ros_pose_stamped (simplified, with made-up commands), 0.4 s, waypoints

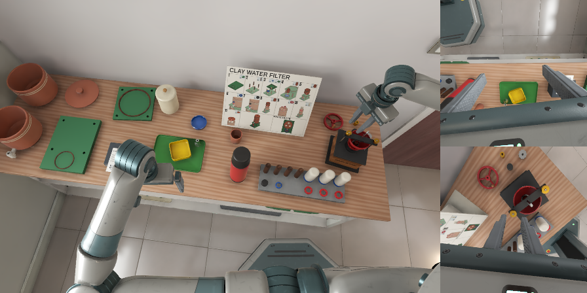R 606 -127 942, 0 0 -100, -91 -40 0, 33. L 363 563 994, 0 0 -100, 0 100 0, 128. Base. Camera 140 375 1827, 40 0 -92, -1 -100 0
right_pose: {position: {x: 0.6058, y: -0.1269, z: 0.9422}, orientation: {x: 0.838, y: -0.545, z: 0.000, w: 0.002}}
right_gripper: {position: 0.0334}
left_pose: {position: {x: 0.3630, y: 0.5628, z: 0.9940}, orientation: {x: 0.000, y: -1.000, z: 0.001, w: 0.001}}
left_gripper: {position: 0.1280}
base: {forward: 0.0000, left: 0.0000, turn_left: 0.000}

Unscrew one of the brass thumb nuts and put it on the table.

right_pose: {position: {x: 0.6055, y: -0.1266, z: 0.9331}, orientation: {x: 0.814, y: -0.581, z: -0.001, w: 0.003}}
right_gripper: {position: 0.0304}
left_pose: {position: {x: 0.3628, y: 0.5628, z: 0.9941}, orientation: {x: 0.000, y: -1.000, z: 0.001, w: 0.001}}
base: {forward: 0.0000, left: 0.0001, turn_left: 0.000}
